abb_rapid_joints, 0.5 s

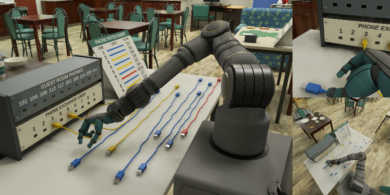R joints 70 72 65 126 25 -17 -47, 491 82 870, 10 66 -74, 99 -15 0, 14, tips 13 21 104, 13 58 105, 5 36 62. Torso joints 569. Base. Camera 39 632 1312, 38 -84 -39, -91 -41 0
MoveAbsJ [69.7,71.5,64.7,126.4,24.6,-16.8,-46.9], vmax, fine, tool0;
g_MoveTo 13.5;
Set_thumb [12.8,21.0,104.4];
Set_index [12.9,57.9,105.1];
Set_middle [5.1,36.3,62.0];
Set_torso [569.4];
Set_base [0.0,0.0,0.0];

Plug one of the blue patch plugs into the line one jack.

MoveAbsJ [62.7,81.4,63.6,124.1,21.1,-25.8,-47.9], vmax, fine, tool0;
g_MoveTo 13.7;
Set_thumb [13.0,21.0,104.4];
Set_index [12.8,58.0,105.0];
Set_middle [5.3,36.4,62.3];
Set_base [0.3,0.1,0.0];
